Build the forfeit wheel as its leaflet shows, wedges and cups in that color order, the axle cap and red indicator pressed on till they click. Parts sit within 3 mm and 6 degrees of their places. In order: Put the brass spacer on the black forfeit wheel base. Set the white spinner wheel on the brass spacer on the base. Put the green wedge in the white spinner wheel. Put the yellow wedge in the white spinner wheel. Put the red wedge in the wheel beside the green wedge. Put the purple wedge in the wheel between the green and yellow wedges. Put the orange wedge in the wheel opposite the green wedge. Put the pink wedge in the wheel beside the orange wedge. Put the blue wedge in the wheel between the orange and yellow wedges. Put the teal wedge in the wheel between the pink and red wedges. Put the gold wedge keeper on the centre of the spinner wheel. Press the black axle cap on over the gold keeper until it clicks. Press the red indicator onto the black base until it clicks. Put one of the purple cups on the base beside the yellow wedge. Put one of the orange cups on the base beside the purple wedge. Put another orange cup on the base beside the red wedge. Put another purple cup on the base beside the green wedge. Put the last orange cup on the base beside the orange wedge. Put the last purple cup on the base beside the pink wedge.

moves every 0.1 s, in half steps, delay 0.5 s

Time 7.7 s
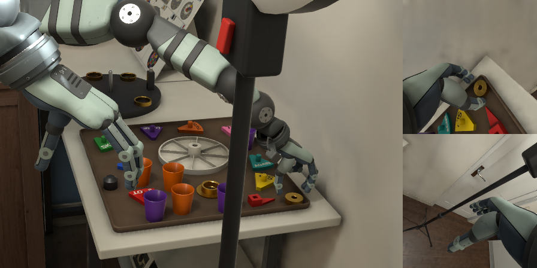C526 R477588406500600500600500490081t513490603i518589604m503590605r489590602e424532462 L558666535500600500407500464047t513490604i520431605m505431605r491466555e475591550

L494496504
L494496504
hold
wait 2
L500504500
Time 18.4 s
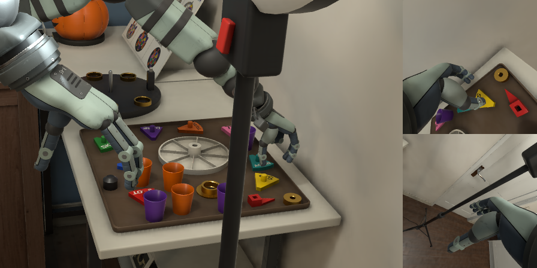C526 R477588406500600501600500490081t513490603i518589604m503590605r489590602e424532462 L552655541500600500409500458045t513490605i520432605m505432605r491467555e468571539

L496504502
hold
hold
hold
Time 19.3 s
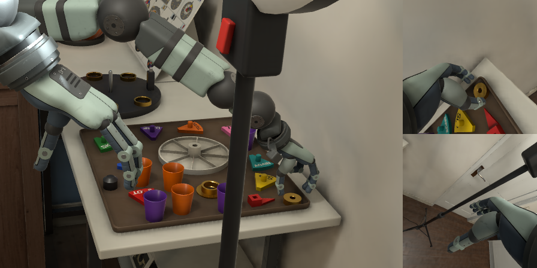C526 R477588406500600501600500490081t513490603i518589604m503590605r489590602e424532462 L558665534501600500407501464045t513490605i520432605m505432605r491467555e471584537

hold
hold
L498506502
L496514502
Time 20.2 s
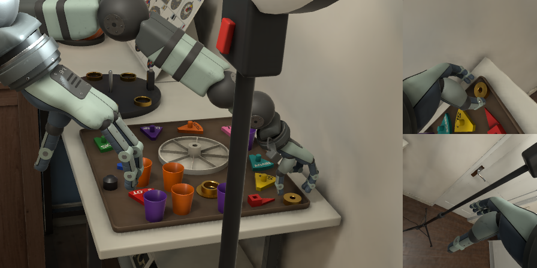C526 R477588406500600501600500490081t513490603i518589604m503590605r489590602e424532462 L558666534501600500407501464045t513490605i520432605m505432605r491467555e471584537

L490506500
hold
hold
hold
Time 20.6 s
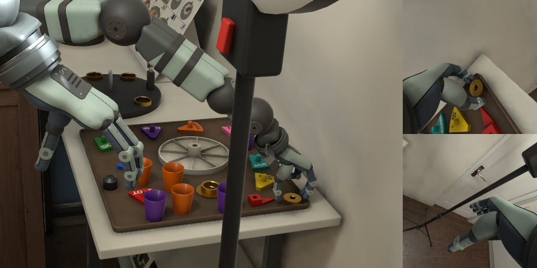C526 R477588406500600500600500490081t513490603i518589604m503590605r489590602e424532462 L557669534500600499406500465045t513490605i520432605m505432605r491467555e472586537

Lt500495500i500504500m500503500
Lt500494500i500505500m500505500
Lt500494500
Lt500495500i500505500m500505500
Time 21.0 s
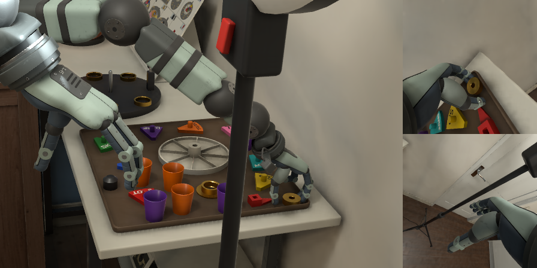C526 R477588406500600501600500490081t513490603i518589604m503590605r489590602e424532462 L556670534500600499406500465045t513489605i520432605m505432605r491467555e471585537

Lt500496500i500505500m500505500
Lt500496500i500505500m500505500
Lt500501500i500499500m500502500
Lt500495499i500502500
Lt501489497i500504499m500504498r500499498
Lt501484496i499507499m500506498r500500497
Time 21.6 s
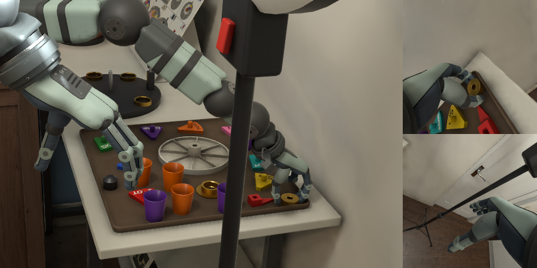C526 R477588406500600501600500490081t513490603i518589604m503590605r489590602e424532462 L556670534500600499406500465033t513483605i520437605m505438605r491467555e471585537

hold
Li499508498m500507498r500500498
Lr500500498
Lr500500498
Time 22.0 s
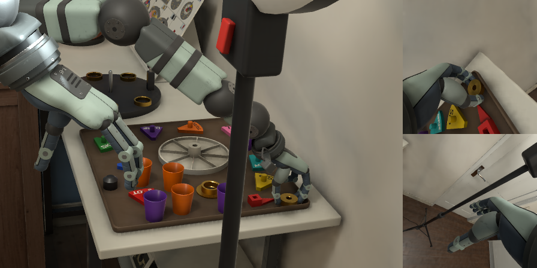C526 R477588406500600501600500490081t513490603i518589604m503590605r489590602e424532462 L556670534500600499406500465030t513482604i520439605m505440605r491466554e471585537

Lr500500498
hold
Li499507499r500499498
hold
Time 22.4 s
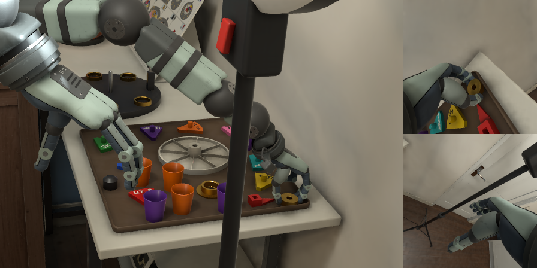C526 R477588406500600501600500490081t513490603i518589604m503590605r489590602e424532462 L556671534500600499406500465029t513481604i520439605m506440605r491466552e471585537

hold
L498484502r500499498
L496468504
L485446515500498500500
L469436531500496500500
L452446552498494500500
L435468571498492500500
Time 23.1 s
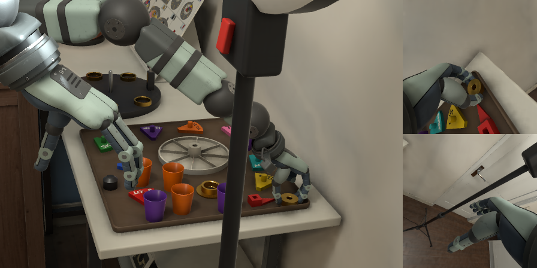C526 R477588406500600501600500490081t513490603i518589604m503590605r489590602e424532462 L556670534500600500406500465029t513481604i520439605m506440605r491465548e471585537

L429482581500490500500
L431486583500488500500
L431488583500488502500e479454529
L429486581500490502500
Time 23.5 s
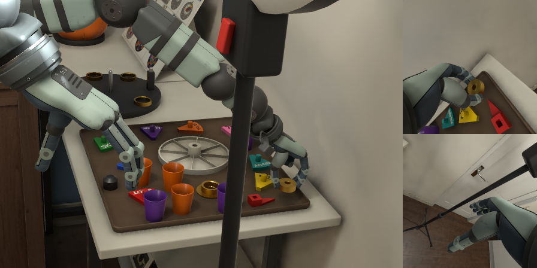C526 R477588406500600501600500490081t513490603i518589604m503590605r489590602e424532462 L551659540501600499407500462029t513481604i520439605m506440605r491464547e468570540

L429486581500490500500
L429486581500490500500
L429486579500490500500
L429486581500490500500
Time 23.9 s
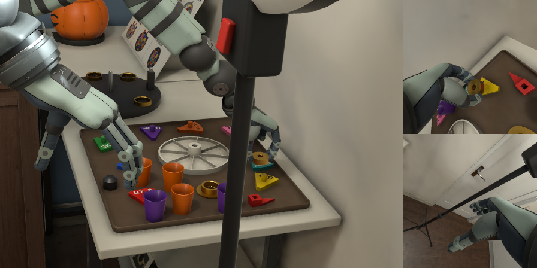C526 R477588406500600501600500490081t513490603i518589604m503590605r489590602e424532462 L538656556501600499410500456029t513481604i520439605m506440605r491464547e463558546

L429488581500490502500
L429488581500490502500
L429486581502490500500
L429486581502490500500
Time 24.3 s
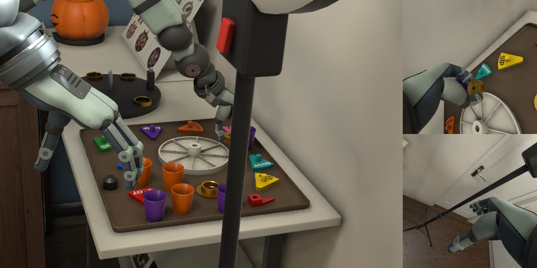C526 R477588406500600501600500490081t513490603i518589604m503590605r489590602e424532462 L522653575501600499414501449029t513481604i520439605m506440605r491464547e458549555

L429486579500490500500
L431486579500490500500
L431488581500490500500
L431488581500490502500
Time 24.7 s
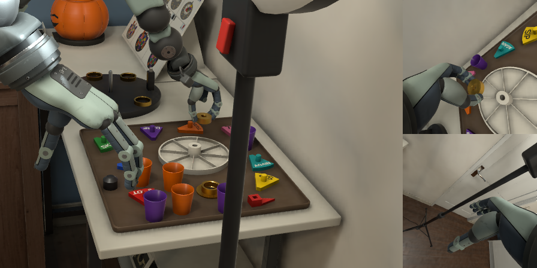C526 R477588406500600501600500490081t513490603i518589604m503590605r489590602e424532462 L507651593501600500418501442029t513481604i520439605m506440605r491464547e452543565

L429486579500490502500
L429486579500490500500e465492537
L429486579502490500500e485498515
L429486581502490500500e504504504
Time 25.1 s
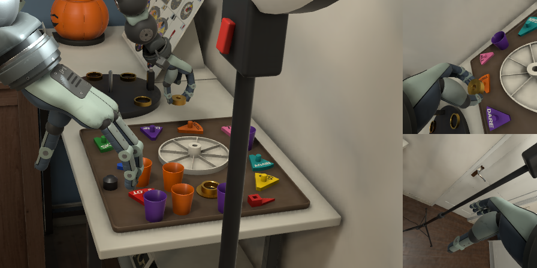C526 R477588406500600500600500490081t513490603i518589604m503590605r489590602e424532462 L494648608501600500422501437029t513481604i520439605m506440605r491464547e443539578

L431486581500490500500e514512505
L431486581500488500500e505512518
L429486581500488500500e499514530
L431488579502490498500e494516538
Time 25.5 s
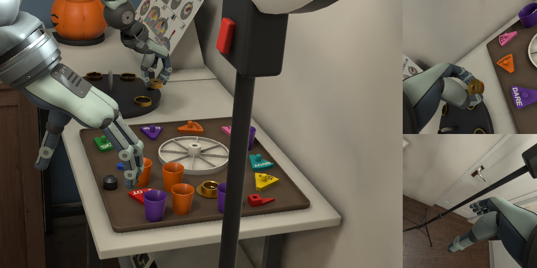C526 R477588406500600500600500490081t513490603i518589604m503590605r489590602e424532462 L480646626501600499427500432029t513481604i520439605m506440605r491464547e436537585

L437510568502492500500e492526550
L450532552500494500500e490532556
L471540529500496500500e494530546
L490532510
